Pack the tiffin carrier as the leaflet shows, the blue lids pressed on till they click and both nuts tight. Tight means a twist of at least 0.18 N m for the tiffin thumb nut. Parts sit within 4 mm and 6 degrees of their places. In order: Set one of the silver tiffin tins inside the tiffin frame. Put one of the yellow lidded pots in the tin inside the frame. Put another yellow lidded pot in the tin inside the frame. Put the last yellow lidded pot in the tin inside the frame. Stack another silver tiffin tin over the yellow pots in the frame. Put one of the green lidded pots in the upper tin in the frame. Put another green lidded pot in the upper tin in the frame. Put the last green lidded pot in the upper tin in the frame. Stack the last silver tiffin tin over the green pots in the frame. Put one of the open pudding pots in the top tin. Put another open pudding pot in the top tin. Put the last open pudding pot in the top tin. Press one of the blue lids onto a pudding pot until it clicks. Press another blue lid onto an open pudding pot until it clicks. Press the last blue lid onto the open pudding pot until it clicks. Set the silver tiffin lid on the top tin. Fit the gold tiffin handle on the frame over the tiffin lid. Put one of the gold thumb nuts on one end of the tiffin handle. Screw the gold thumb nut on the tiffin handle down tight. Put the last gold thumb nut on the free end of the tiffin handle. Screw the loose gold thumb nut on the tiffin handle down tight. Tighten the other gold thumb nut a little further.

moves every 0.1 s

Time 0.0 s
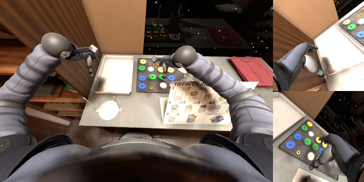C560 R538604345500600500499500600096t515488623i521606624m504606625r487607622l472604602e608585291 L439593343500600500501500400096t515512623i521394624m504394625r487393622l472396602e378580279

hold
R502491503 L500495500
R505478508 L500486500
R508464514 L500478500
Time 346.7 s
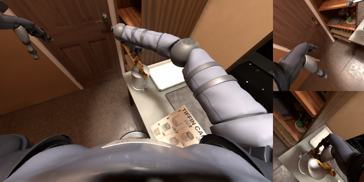C560 R496608387500600500575500566011t516529624i516564625m506545563r490543556l478542551e541553320 L398561340500600500501500400096t515512623i521394624m504394625r487393622l472396602e362554257

hold
R501508500
R502515500
R503519500
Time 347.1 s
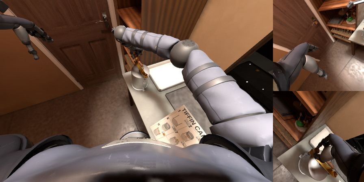C560 R497611388500600500575500566011t516529624i516564625m506545563r490543556l478542551e541555320 L398561340500600500501500400096t515512623i521394624m504394625r487393622l472396602e362554257

R503518500
R502515500
R501511500
R499506500
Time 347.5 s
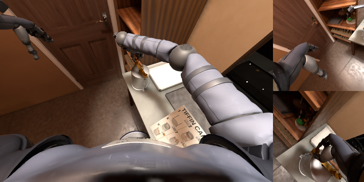C559 R498617388500600501575500566011t516529624i516564625m506545563r490543556l478542551e541558320 L397561340500600500501500400096t515512623i521394624m504394625r487393622l472396602e362554257

hold
hold
hold
hold
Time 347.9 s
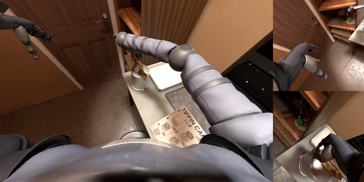C559 R498617388500600501575499566011t516529624i516564625m506545563r490543556l478542551e541558320 L398561340500600500501500400096t515512623i521394624m504394625r487393622l472396602e362554257

hold
hold
hold
R499503500
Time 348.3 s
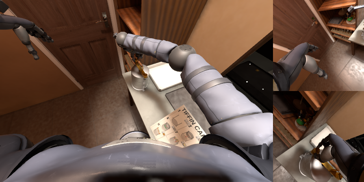C559 R498617388500600501575499566011t516529624i516564625m506545563r490543556l478542551e541558320 L397561340500600500501500400096t515512623i521394624m504394625r487393622l472396602e362554257

R499498500
R499491500
R500485500
R500481499t500511497
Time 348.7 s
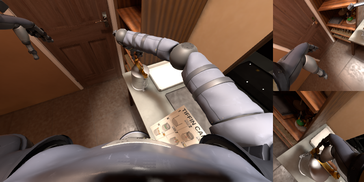C560 R498613388500600500575500566011t516529625i516564625m506545563r490543556l478542551e541556320 L398561340500600500501500400096t515512623i521394624m504394625r487393622l472396602e362554256

R500482499
R500485499
R501491500
hold
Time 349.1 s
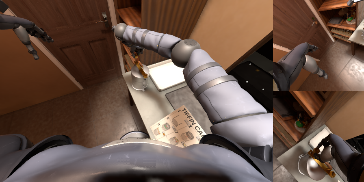C560 R498608388500600500575500566011t516529624i516564625m506545563r490543556l478542551e542554320 L398561340500600500501500400096t515512623i521394624m504394625r487393622l472396602e362554257

hold
hold
hold
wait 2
R499508500
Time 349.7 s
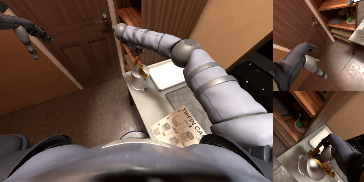C560 R498608388500600500575500566011t516529624i516564625m506545563r490543556l478542551e542554320 L398561340500600500501500400096t515512623i521394624m504394625r487393622l472396602e362554257

R499516500
R500519500
R500518500e496506500
R500516499
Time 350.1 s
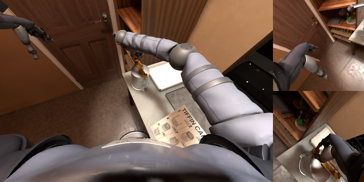C560 R497616388500600500575500566011t516529624i516564625m506545563r490543556l478542551e541557320 L397560340500600500501500400096t515512623i521394624m504394625r487393622l472396602e362554257

R500511499
R500506500
hold
hold
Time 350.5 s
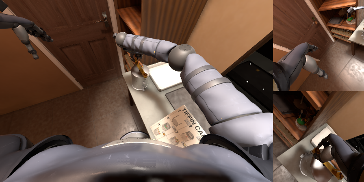C559 R497617388500600501575500566011t516529624i516564625m506545563r490543556l478542551e540558320 L398560340500600500501500400096t515512623i521394624m504394625r487393622l472396602e362554257

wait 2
Rt501506498i501494498m500500501r500500501l500500501
Rt500496500i500504500m500500502r500499502
Rt498495500i501505500m500500503l500499502
Rt493497500i507503500m500500503r500499502l501499502
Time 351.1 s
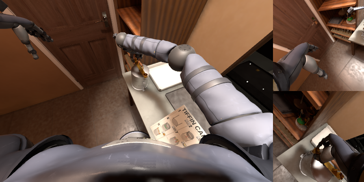C560 R497618388500600500575500566016t515525624i516567625m506545565r490542557l478542552e540558320 L397560340500600500501500400096t515512623i521394624m504394625r487393622l472396602e362554257

Rt487502500i512498500r500500502l501499502
Rt485506500i514494500m500500502r500500502
Rt490508500i510493500l500500501
Rt498509500i502491499m500500502r500500501l500500501
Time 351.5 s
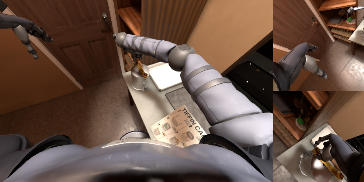C560 R497618388500600500575500566008t500531624i532562625m506544567r490542559l478541554e540558320 L397560340500600500501500400096t515512623i521394624m504394625r487393622l472396602e362554257

Rt507512499i495488497r500500501
Rt510513499i492487497
Rt511507499i494490497r500500501
Ri494491497l500500501
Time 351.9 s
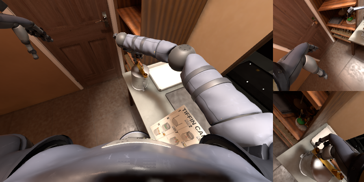C560 R497618388500600500575500566002t503534625i529559626m506544568r490542560l478541555e540558320 L398560340500600500501500400096t515512623i521394624m504394625r487393622l472396602e362554257

Rt511507498i494491496m500500501
Rt511508498i493491496
Rt512509497i493490495
Rt512510497i493490496
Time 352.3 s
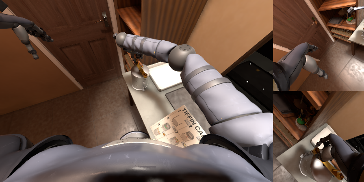C560 R497618388500600500575500566008t508530625i523562626m506544569r490542561l478541555e540558319 L398560340500600500501500400096t515512623i521394624m504394625r487393622l472396602e362554257

Rt512512496i494489496
Rt510513496i495488496
Rt509514496r500500501
R500500500t503500500i498501500
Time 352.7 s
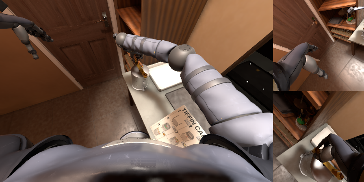C560 R497618388500600500575500566011t516528625i515563625m506544569r490542561l478541555e540558320 L397560340500600500501500400096t515512623i521394624m504394625r487393622l472396602e362554257

Rt502497500i500505500
Rt501496500
Rt496497500i504503500
Rt489500500i510500500
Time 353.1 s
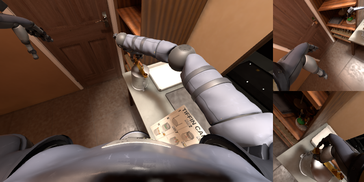C560 R497618388500600500575500566017t515524625i517568626m506545569r490542562l478541555e540558319 L398560340500600500501500400096t515512623i521394624m504394625r487393622l472396602e362554257

Rt484505500i515495500
Rt485508500i513493500
Rt494509499i506492499
Rt503511499i497490498
